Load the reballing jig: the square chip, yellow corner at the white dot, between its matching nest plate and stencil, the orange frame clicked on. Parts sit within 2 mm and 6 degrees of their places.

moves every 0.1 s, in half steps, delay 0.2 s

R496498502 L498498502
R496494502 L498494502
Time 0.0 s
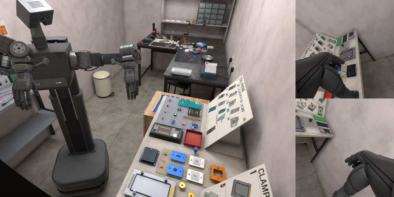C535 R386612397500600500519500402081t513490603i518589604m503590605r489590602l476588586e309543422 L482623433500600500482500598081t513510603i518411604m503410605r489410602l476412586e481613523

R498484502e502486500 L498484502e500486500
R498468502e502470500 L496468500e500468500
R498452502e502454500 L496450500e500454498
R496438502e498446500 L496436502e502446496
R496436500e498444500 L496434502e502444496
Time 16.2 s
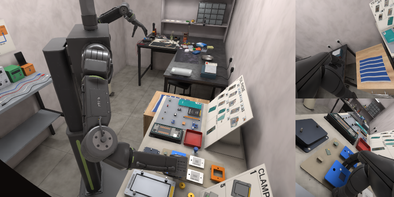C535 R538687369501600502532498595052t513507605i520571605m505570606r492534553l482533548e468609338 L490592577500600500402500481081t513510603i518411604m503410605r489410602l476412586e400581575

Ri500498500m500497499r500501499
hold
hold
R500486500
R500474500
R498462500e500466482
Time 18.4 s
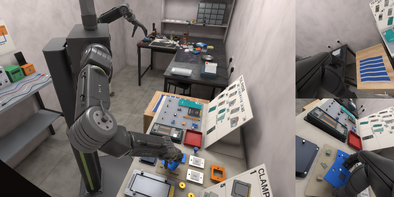C535 R531678373494600493571509570052t513506604i520570605m505570605r492535552l482534547e472583330 L490592577500600500402500481081t513510603i518411604m503410605r489410602l476412586e400581575

R472494523500540504500
R476494521500542502500
R478494517500544500500
R476494515502546498500
R476494515502546498500
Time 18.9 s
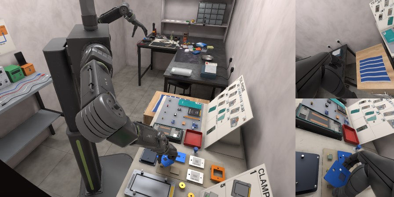C535 R526678377490599495586511549052t513506604i520570605m505570605r492535552l482534547e477576330 L490592577500600500402500481081t513510603i518411604m503410605r489410602l476412586e400581575

R476496517502544496500
R476498517502544496500
R474498517501544494500
R474498517501544494500
R474498517501544492500
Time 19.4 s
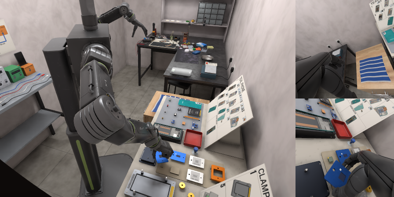C535 R521677381492600499598508519052t513506604i520570605m505570605r492535552l482534547e475579330 L490592577500600500402500481081t513510603i518411604m503410605r489410602l476412586e400581575

R474498515501544492500
R472500515499544490500
R468504520499542490500
R462510524499542490500
R460516525499534492500
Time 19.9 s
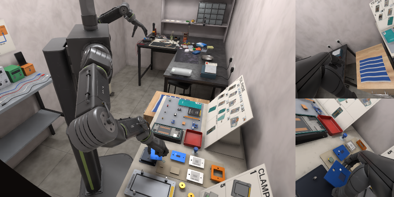C535 R516677384498600501599502487052t513506604i520570605m505570605r492535552l482534547e469589330 L490592577500600500402500481081t513510603i518411604m503410605r489410602l476412586e400581575

R459522527499524494500
R470520519
R483512512498506498500
hold
hold
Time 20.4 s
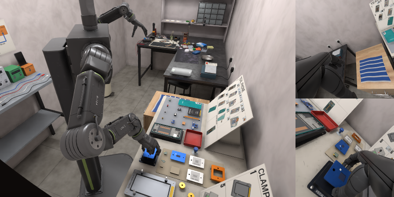C535 R509680389502600500596498471052t513506604i520570605m505570605r492535552l482534547e459602333 L489592577500600500402500481081t513510603i518411604m503410605r489410602l476412586e400581575

hold
hold
R500504498502500502500
R500510496
R500514496
R500516498
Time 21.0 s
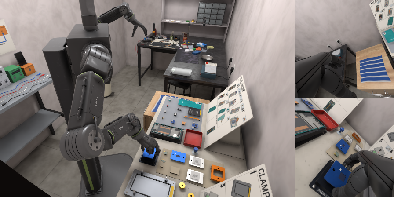C535 R509681389502600500595498470052t513506604i520570605m505570605r492535552l482534547e459603334 L490592577500600500402500481081t513510603i518411604m503410605r489410602l476412586e400581575

hold
Rt500504500i500498500m500499500
Rt500501500i500499500m500501501r500500502l500500501
Rt500501500
R500502498l500500501
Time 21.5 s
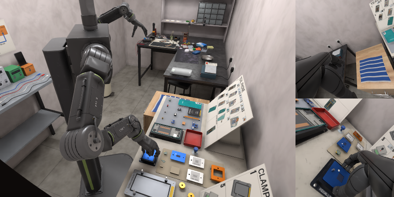C535 R509683389501600500595499470047t513509604i520569605m505568605r492535553l482534548e458604334 L489592577500600500402500481081t513510603i518411604m503410605r489410602l476412586e400581575

Rt500501500r500500502l500500501
R500500498t499500500i500501500m500501500
Rt499495500i500506500m500506500
R500498500t499494500r500499501l501499501
R500492500t500494500
R500484500t500498500
R500480498
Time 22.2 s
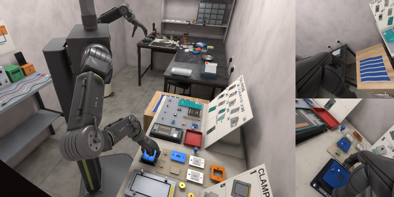C535 R509682389501600500595499470059t512503604i520574605m505574606r492534556l482533550e458604334 L490592577500600500402500481081t513510603i518411604m503410605r489410602l476412586e400581575

R498478498
R498482500
hold
hold
hold
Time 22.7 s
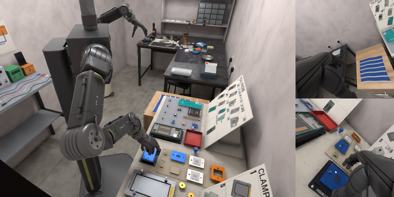C535 R509679389501600500595499470059t512503604i520574605m505575606r492534556l482533550e460601333 L490592577500600500402500481081t513510603i518411604m503410605r489410602l476412586e400581575

hold
Ri499501500m500498499
Rt501496500i498506500m499486495
Rt500491500i495511500m499471482
Rt500488499i494512499m500468467
Rt500490499i495508498m500477467
hold
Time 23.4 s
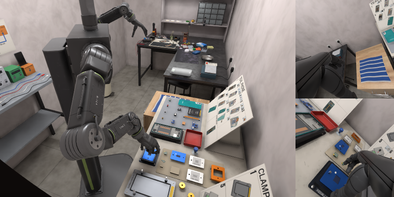C535 R509679389501600500595499470058t512495604i515586605m504546587r492534556l482533550e460601333 L490592577500600500402500481081t513510603i518411604m503410605r489410602l476412586e400581575

hold
Rm501499495
Rm501500496
R502498498500498500500t500506501i500497500
R508496499500482504500t500510499i500492498
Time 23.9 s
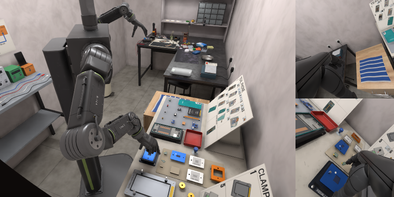C535 R509679389501600500595499470060t513490603i513587605m505536564r492534556l482533550e460601333 L490592577500600500402500481081t513510603i518411604m503410605r489410602l476412586e400581575

R516494502501462510500t500513494i500488491
R525492503502442514500t500513488i500490489
R531492505502430516500t500511488i500491488
R533490504502424514500t501511492i501490494
R533490504499422512500t501511497i501490497
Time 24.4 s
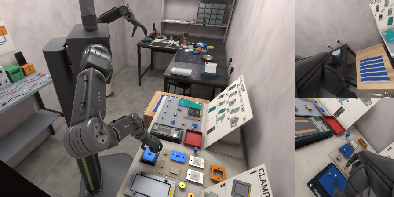C535 R513678390493600500600507503031t513509593i513569593m506537563r492534556l482533550e467592331 L490592577500600500402500481081t513510603i518411604m503410605r489410602l476412586e400581575

R531490507499420508500t501509499i501491499
R529492507498420504500t500503499
R529494507502422500500i500496500
R529496505504422498500
R529496505508424495500t500501500i500499500
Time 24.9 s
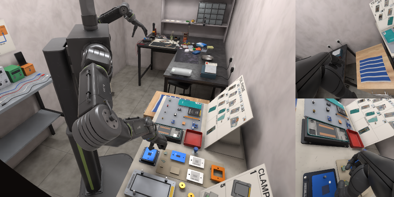C535 R519677391490599494582512557017t514518590i514558592m506537563r492534556l482533550e473584330 L490592577500600500402500481081t513510603i518411604m503410605r489410602l476412586e400581575

R530498503509424491500i500499499
R535506504511426491500t500505499i501495498m500500498r500500498
R539518504513430490500t501502500i500501500m500500499r500500499
R535530508513444492500t501500500
R529538511511462495500t500500501i499503501
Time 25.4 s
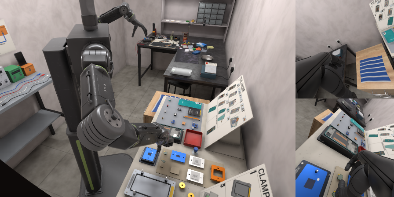C535 R525678391497600495546506589013t514521590i515555591m506537562r492534555l482533550e476588331 L490592577500600500402500481081t513510603i518411604m503410605r489410602l476412586e400581575

R519532508506480497500
hold
R502508502
R498502500
hold
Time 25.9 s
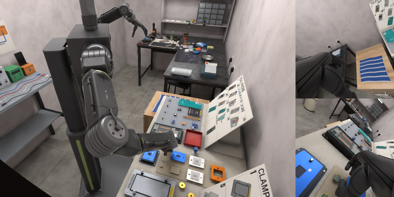C535 R530683393499600500531500595014t514521591i514558592m506537562r492533555l482533550e476597334 L490592577500600500402500481081t513510603i518411604m503410605r489410602l476412586e400581575

hold
R498512498502500500500
R498524498
R496530498
R496528498
hold
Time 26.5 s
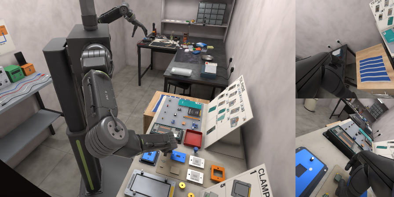C535 R530686393499600501530500595014t514521591i514558592m506537562r492533555l482533550e476600335 L490592577500600500402500481081t513510603i518411604m503410605r489410602l476412586e400581575

hold
R498502500
hold
hold
hold
Rt501505500i501495500
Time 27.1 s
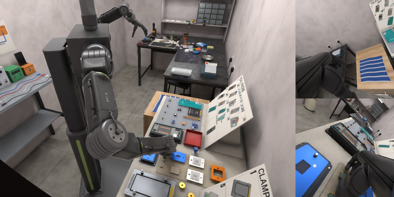C535 R529689393499600501531500595014t514521591i514558592m506537562r492533555l482533550e476602336 L490592577500600500402500481081t513510603i518411604m503410605r489410602l476412586e400581575

hold
Ri501495500
Ri500496500
hold
Rt500501500
Rt499499500
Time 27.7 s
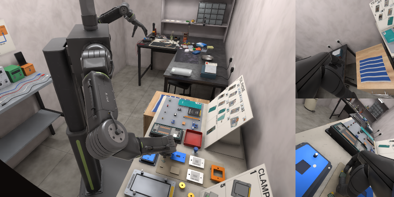C535 R529689393499600501531500595006t515526591i515551592m506537562r492533555l482533550e476602336 L490592577500600500402500481081t513510603i518411604m503410605r489410602l476412586e400581575

Rt500500499i501497499m500500499r500500499l500500499
Rm500500498r500501498
Rt500501499m500500498r500500498l500500498
Rt500502499i500498499m500500498r500500498
Rt500503499r500500498
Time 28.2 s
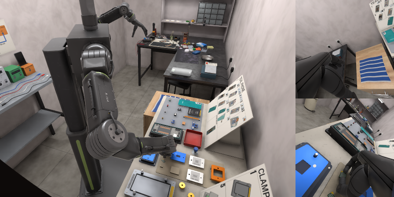C535 R529689393499600501531500595005t515525590i516550592m506537560r492534553l482533548e476602336 L490592577500600500402500481081t513510603i518411604m503410605r489410602l476412586e400581575

Rm500500499l500501499
hold
hold
R500490498
R500478498
R500466498
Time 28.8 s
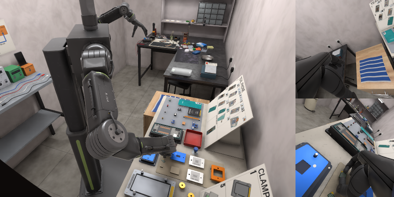C535 R529689393499600501531500595005t514525591i515550591m506537559r492534552l482534547e476601336 L490592577500600500402500481081t513510603i518411604m503410605r489410602l476412586e400581575

R498464500
R498472500
hold
hold
hold
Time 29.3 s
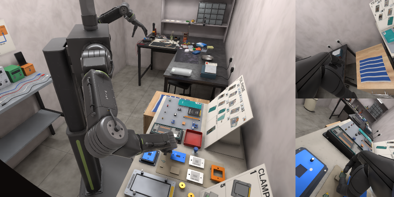C535 R530683393500600500531500595005t514525591i515550591m506537559r492534552l482534547e476597334 L490592577500600500402500481081t513510603i518411604m503410605r489410602l476412586e400581575

hold
R488498497498512500500
R477498495494524501500
R467496492492534503500
R463496492492538503500
R461496492494540503500
